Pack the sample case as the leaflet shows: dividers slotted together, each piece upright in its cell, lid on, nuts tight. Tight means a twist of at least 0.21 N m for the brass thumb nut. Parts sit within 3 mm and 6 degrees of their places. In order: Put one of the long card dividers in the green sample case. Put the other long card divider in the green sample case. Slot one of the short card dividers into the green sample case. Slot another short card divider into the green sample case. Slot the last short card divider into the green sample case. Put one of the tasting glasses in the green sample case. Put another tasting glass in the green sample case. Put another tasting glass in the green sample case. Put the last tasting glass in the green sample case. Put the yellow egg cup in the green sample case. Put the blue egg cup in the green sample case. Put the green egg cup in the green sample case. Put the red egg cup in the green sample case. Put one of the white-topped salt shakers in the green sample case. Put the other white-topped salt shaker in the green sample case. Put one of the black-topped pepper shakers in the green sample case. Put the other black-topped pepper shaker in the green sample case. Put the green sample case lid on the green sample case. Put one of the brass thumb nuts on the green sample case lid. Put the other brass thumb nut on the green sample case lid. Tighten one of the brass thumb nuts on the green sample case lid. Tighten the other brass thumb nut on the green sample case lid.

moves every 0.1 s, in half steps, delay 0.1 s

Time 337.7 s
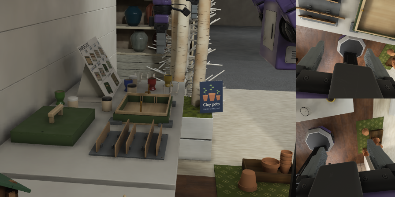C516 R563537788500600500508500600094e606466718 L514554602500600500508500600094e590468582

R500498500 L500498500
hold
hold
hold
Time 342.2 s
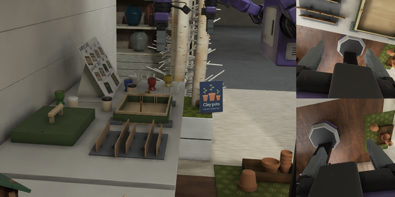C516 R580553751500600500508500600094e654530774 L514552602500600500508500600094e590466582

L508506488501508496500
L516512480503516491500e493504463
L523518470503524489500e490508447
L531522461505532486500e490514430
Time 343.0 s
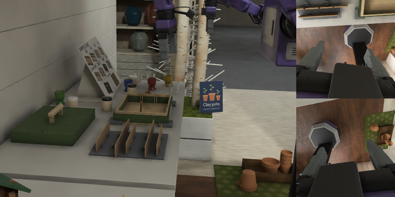C516 R580553751500600500508500600094e654530774 L522557592513599503537492593094e588469567

L546534431517564488500e507554380
L546534428517566491500e515564376
L542534424518568495500e523574376
L539536421518568501500e532584379
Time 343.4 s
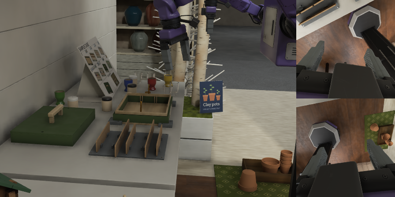C516 R580553751500600500508500600094e654530774 L530563580521598506567481572094e589477546

L533536418517566505500e542592386
L530534416514564511500e552594395
L526534414512560514500e560600405
L523532412509554517500e568600416
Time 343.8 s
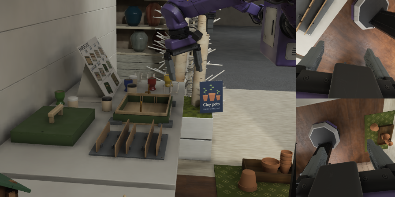C516 R580553751500600500508500600094e654530774 L536569566520598508590478538094e595493526

L522532413505548518500e569600430
L520528412501542520500e573594443
L519526416498536520500e572588456
L520522420495530517500
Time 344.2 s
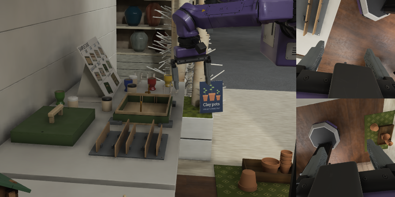C516 R580553751500600500508500600094e654530774 L539574551511599507599488510094e607510513

L521520429495524514500
L519516436493520513500
L515514446493514510500
L514510459493510507500
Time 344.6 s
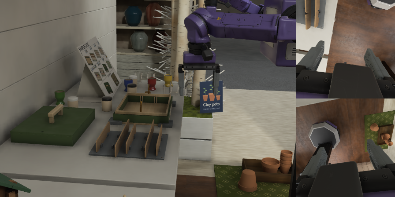C516 R580553751500600500508500600094e654530774 L543578539503600503600498495094e619523508

L509506473
L505504486
hold
L501500499
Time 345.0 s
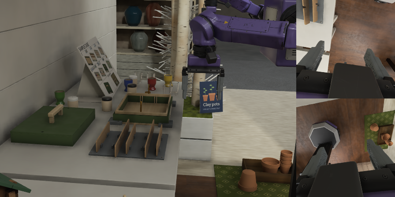C516 R580553751500600500508500600094e654530774 L544579534500600500600500492094e624528507

hold
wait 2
B500500497
B500500488
B501500475
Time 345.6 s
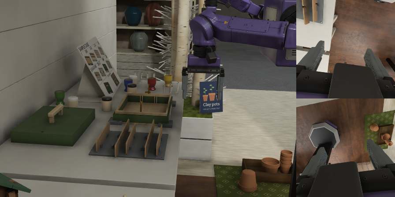C516 R581553751500600500509500600094e654530774 L544579534500600500600500492094e623528507

L499500501499502501500 B501500461
R502500504 L497500503 B501500450
L499500504 B501500440
R503500503 L500498503 B501500432
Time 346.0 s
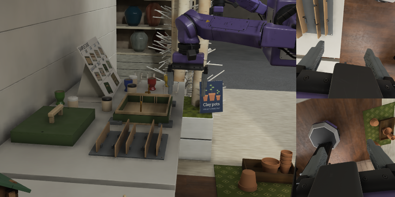C516 R591553758500600500518500598094e667530773 L534579546500600500598500482094e610528511

R501500501500502500500 L500498503 B501500426
B501500421
R503500500 B502500419
B502500419
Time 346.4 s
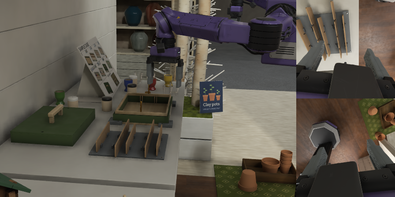C516 R621553770500600500541500591094e695530768 L515579578500600500591500459094e584528524

B502500421
R500500500 L500500500 B501500424
B501500430
B501500439
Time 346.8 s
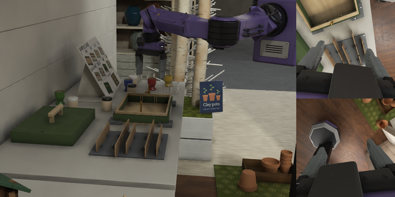C516 R647553775500600500559500581094e722530756 L505579607500600500581500442094e559528543

B501500449
R497500500 B501500460
L500500497 B501500472
L498500496 B500500484
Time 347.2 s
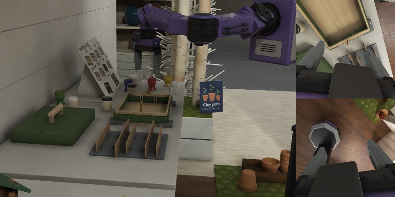C516 R669553774500600500571500570094e739530744 L501579633500600500570500429094e545528559

R496500499500498500500 L500500494 B502500498
B507500511
B515500525
B523501537
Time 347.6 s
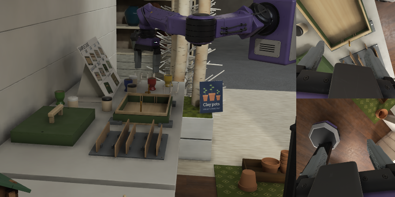C516 R668553775500600500570500571094e740530744 L501578633499600500571501429094e543529562

L493504502 B531501549
R492500503 L494504500 B537502559
B543503567
L500502497501498499500 B547503574
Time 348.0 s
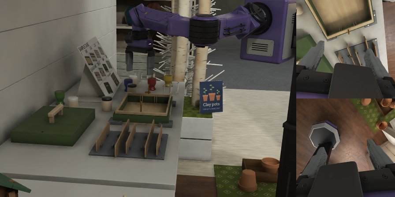C516 R637553785500600500559500581094e717530762 L493579619500600500580500440094e546529556

B550503577
R496500499 L499502499 B551504580
B551504582
B550504579
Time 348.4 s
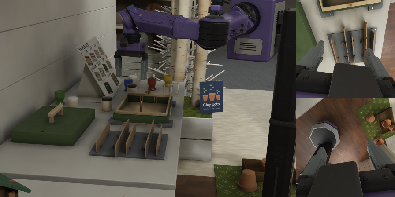C516 R595553791500600500542500591094e672530786 L487579599500600500591500458094e552529547

B548503573
B545503568
R503500500 B539502561
B533502552
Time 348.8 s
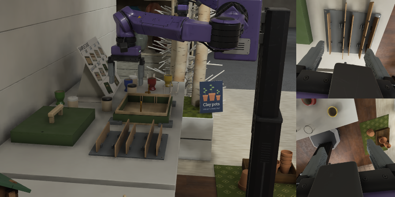C516 R548553787500600500522500598094e625529799 L484579577500600501598500478094e559529539

R506498500 L503498500 B526501540
B518501528
R507498501 B510501515
L503498503
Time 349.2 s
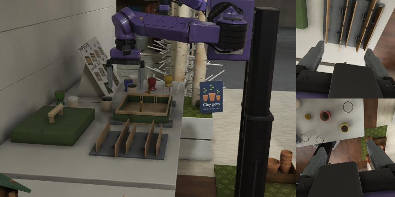C516 R521553780500600500509500600094e597529802 L484579563500600501600500491094e564529536

R507500504
hold
hold
L497500500
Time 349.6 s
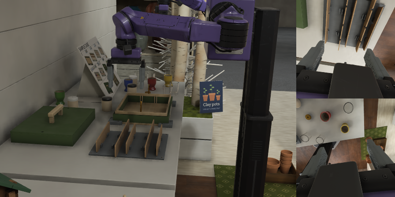C516 R521553780500600500509500600094e595530802 L484579563500600500600500492094e564529536

hold
hold
hold
L499526507500502500473 B500500500
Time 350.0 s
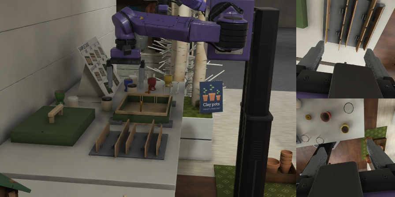C516 R521553780500600500509500600094e595530802 L484579563500600500600500492094e564529536

L496554513500502500460
L495588517500504500460
L493604519499504501470
L493614516
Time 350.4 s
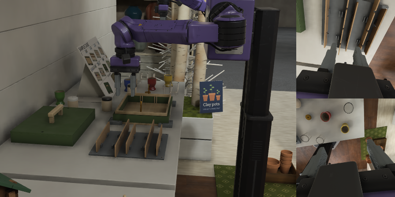C516 R521553780500600500509500600094e595530802 L484588565500600500600500490026e562528536

L496614513
L497600509
L499580504
L499548501
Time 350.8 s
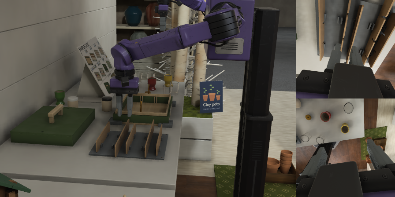C516 R521553780500600500509500600094e595530802 L483605567500600500599500489024e556523537

L500524500
hold
L501500499500500500500
hold
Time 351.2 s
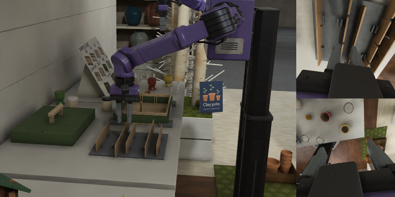C516 R521553780500600500509500600094e595530802 L483611568500600500599500489024e553522538

L500500500
L499504501
L494520500
L490538499
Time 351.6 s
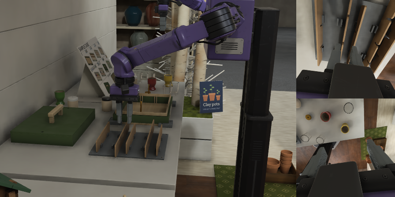C516 R521553780500600500509500600094e595530802 L483611568500600500599500489024e553522538

L490552499
L492556500
L496554499
L499548499
